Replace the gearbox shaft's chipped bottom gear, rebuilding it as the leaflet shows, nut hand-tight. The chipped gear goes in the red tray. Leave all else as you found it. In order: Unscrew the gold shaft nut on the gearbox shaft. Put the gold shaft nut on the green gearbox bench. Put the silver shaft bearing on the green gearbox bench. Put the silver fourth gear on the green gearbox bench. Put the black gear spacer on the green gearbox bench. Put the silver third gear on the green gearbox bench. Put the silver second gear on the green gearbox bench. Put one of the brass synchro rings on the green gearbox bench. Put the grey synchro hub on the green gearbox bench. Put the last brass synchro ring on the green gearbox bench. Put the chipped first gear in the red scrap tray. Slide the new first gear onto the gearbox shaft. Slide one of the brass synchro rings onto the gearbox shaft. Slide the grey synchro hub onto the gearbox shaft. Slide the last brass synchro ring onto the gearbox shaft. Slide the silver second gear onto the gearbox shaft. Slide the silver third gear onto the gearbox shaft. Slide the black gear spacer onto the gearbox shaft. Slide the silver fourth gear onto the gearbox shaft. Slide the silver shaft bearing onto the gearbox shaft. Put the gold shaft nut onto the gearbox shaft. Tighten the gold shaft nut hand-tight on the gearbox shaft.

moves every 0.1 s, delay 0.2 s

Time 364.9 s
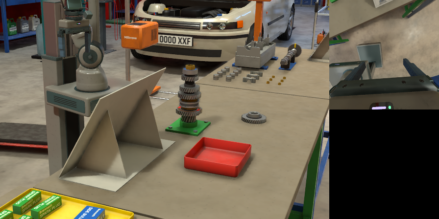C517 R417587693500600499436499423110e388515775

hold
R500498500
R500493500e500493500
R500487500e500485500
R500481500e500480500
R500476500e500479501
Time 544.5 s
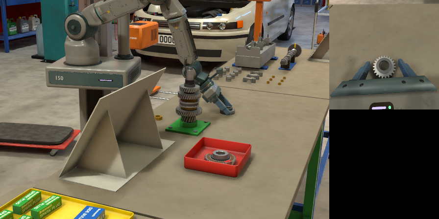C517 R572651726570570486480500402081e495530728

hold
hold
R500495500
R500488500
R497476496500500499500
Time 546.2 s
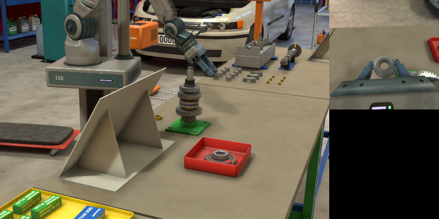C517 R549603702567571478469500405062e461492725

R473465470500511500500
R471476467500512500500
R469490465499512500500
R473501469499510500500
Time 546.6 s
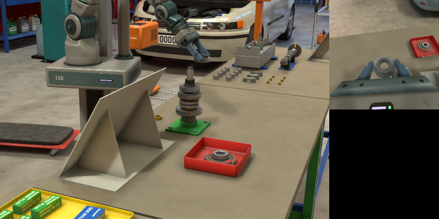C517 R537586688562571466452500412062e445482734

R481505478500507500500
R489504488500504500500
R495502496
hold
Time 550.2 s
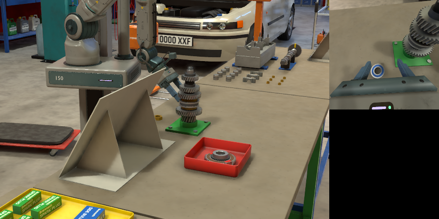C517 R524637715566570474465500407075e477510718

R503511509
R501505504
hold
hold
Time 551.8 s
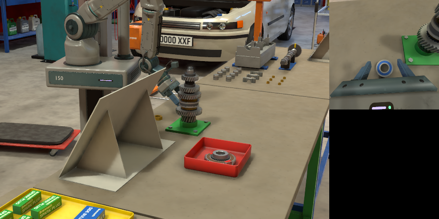C517 R526646720567570478468500405075e483518716

R500513501
R500509500
R500504500
hold
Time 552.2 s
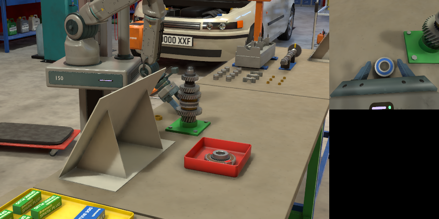C517 R526651720568570478469500405075e486524715

R500500500500500501500
hold
R499500500
R499500500500500500465
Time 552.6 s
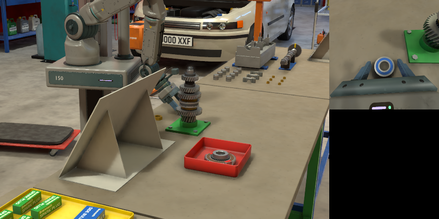C517 R526651720567571478469500405075e486524715

hold
hold
hold
R500498500
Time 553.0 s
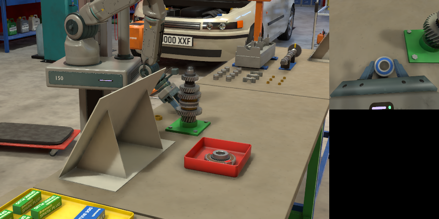C517 R526651720567571478469500405054e486524715

R500491500
R500482500
R500468496
R500456491
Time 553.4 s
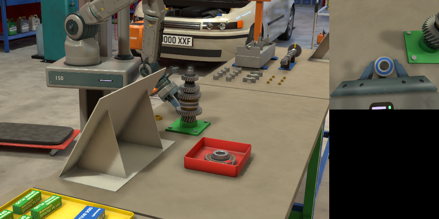C517 R526647720567571478469500405054e484520716

R501449487500499499500
R501448485
R502448484500499500500
R501447484
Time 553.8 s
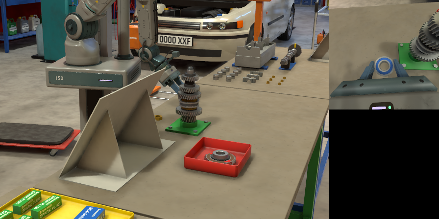C517 R526630716567571478469500405054e473505719

R501446483500501500500
R501447483500503499500
R502448482500505499500
R502449480500507500500
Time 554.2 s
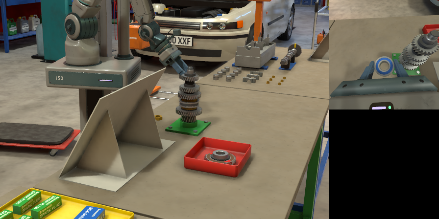C517 R526604707567571477468500405054e448484729

R502458470500510500500
R503471459500512500500
R504489453500513500500
R503503453500512500500
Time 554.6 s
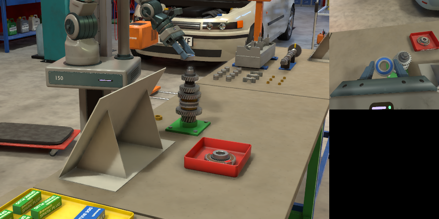C517 R527586695563571468455500411054e437478738

R502508463500508500500
R501506475500505500500
R499502488
R499500498499501499500
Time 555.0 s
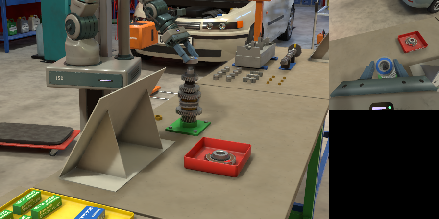C517 R528588678558571461444501417054e443481733

hold
R500500501500500500500
hold
hold
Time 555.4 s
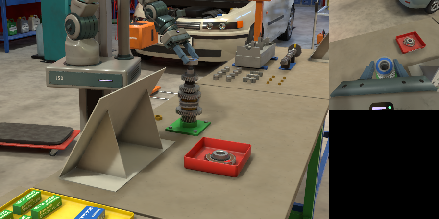C517 R527588678558571460443500418054e443481733

R499506500
R499513499
R500516499
R500515500
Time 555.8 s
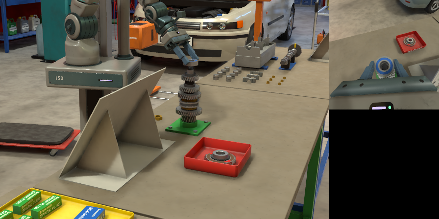C517 R527590678558571460443500418054e444482732

R499513501
R499512501
hold
R499501500
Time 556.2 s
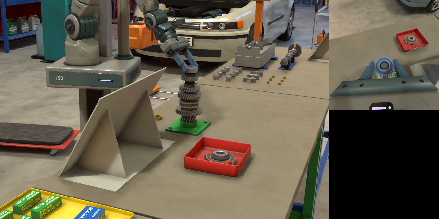C517 R527597677558571460443500418055e448485727

hold
hold
R500502500500500501519
hold
hold
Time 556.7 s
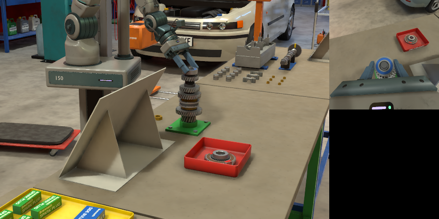C517 R527597678558570460443500418056e449485727

hold
R496498502
R490496506
R481496514501499501500
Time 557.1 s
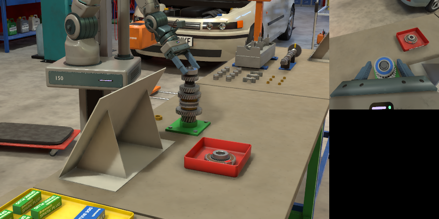C517 R527598678558571460443500418073e449485727

R470500521502498504500
R469510523504496508495
R476522520506494512500
R483531515506492515496
